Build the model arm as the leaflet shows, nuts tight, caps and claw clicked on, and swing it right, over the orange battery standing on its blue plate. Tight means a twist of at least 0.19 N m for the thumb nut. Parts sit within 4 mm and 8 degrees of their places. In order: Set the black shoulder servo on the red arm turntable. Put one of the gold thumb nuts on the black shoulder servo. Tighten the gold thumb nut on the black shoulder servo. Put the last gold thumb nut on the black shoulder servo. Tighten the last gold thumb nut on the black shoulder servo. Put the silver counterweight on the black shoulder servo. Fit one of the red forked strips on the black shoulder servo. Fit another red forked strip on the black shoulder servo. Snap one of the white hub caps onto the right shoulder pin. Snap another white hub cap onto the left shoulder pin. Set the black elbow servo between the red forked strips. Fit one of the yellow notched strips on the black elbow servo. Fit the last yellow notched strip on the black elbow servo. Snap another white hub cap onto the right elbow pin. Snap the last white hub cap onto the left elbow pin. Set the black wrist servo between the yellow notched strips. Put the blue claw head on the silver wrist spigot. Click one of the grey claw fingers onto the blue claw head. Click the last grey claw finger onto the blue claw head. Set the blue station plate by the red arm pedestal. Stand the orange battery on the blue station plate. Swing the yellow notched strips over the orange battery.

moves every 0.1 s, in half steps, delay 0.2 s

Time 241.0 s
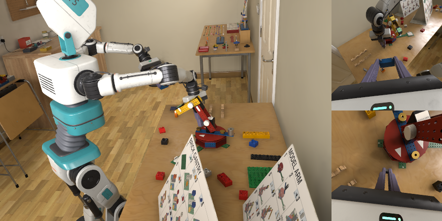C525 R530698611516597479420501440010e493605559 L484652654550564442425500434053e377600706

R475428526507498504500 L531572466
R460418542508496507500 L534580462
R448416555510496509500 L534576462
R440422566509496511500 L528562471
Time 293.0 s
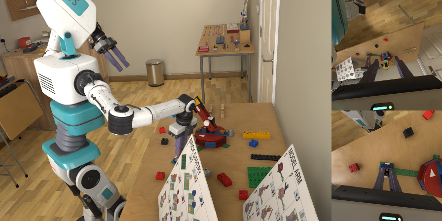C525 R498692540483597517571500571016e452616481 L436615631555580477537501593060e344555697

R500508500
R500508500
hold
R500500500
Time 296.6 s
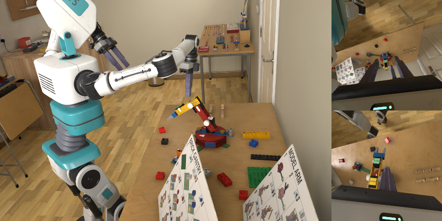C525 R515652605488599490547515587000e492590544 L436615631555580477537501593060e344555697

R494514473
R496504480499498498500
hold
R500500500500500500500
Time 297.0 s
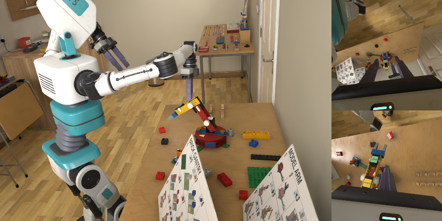C525 R515659604492598484541518590000e492592544 L436615631555580477537501593060e344555697

hold
R499500498
R495500488
R492500479
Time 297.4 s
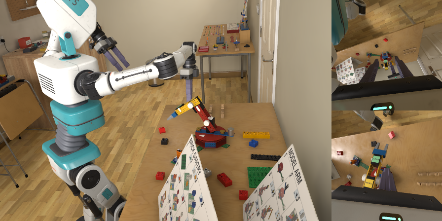C525 R515659603493598484540518590000e492592543 L436615631555580477537501593060e344555697

R487500473500492500500
R486500471500482500500e495496467
R483500472500474500500e493494467
R484500470500470500500
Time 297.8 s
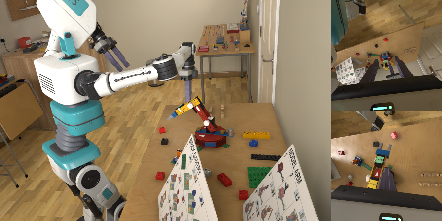C525 R513659599493598484538517591000e492592539 L436615631555580477537501593060e344555697

R486500469499470502500
R486500469499470502500
R489500467500470500500
R491500468500470500500
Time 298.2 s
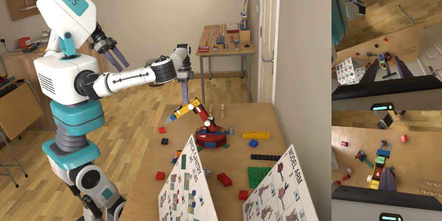C525 R510659592497599483518517597000e490592531 L436615631555580477537501593060e344555697

R493500467498470499500
R493500467498470501500
R495500467499470502500
R497502468499470502500
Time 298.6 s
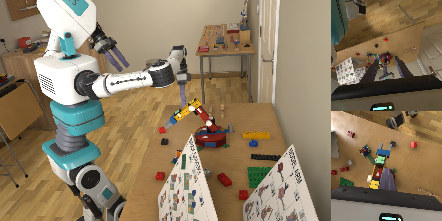C525 R508659585501599483494517598000e489594524 L436615631555580477537501593060e344555697

R500502466500470500500
R502500467500470500500
R506500466498470499500
R508500467498470499500
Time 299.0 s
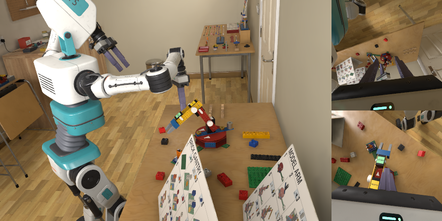C525 R507659578505599484471517594000e486596516 L436615631555580477537501593060e344555697

R510500467499470502500
R509500469499470502500
R511500470500470500500
R513500471498470499500
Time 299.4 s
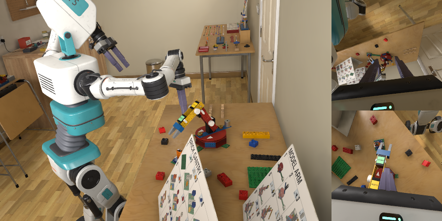C525 R508659571508599485450517585000e482599508 L436615631555580477537501593060e344555697

R514500473498472499500
R513500477500476500500
R508500486500486500500
hold
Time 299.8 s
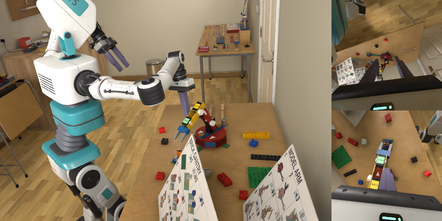C525 R511659564512599487432517571000e478601502 L436615631555580477537501593060e344555697

hold
hold
hold
R485500514
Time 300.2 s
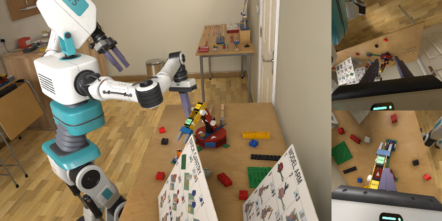C525 R512659563512599488427517567000e477602501 L436615631555580477537501593060e344555697

R466498529500500500540
R445488538500500500540e511482518
R427476541500500500540e513476521
R416458537500500500540
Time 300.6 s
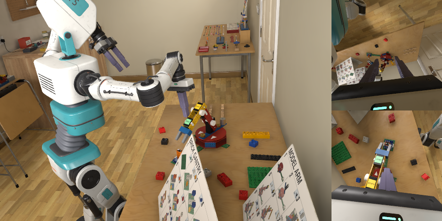C525 R509659566513598488427517567000e478602502 L436615631555580477537501593060e344555697

R415444533499500502540
R435442528499500502540
R461446524501500502524
R497452522
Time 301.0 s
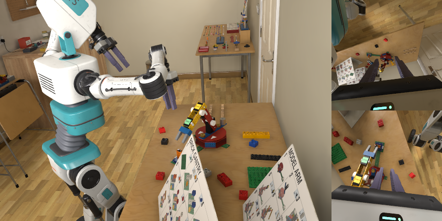C525 R491650574513598488428518567037e481596508 L436615631555580477537501593060e344555697

R527460523
R537470522
R536480519
R522490511e502488513
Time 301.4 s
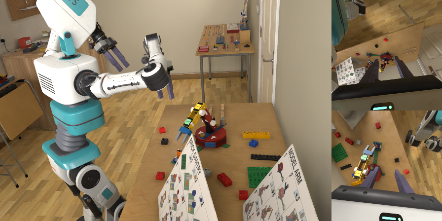C525 R490640579513599488427517567061e484590514 L436615631555580477537501593060e344555697

hold
hold
R500500500
hold
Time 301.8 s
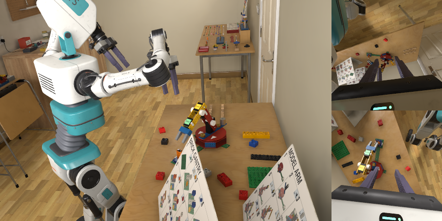C525 R494637582512599488427517567061e485588517 L436615631555580477537501593060e344555697

hold
hold
hold
hold
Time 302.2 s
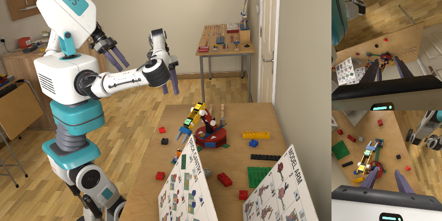C525 R494637582512599489427517567061e485588517 L436615631555580477537501593060e344555697

hold
hold
hold
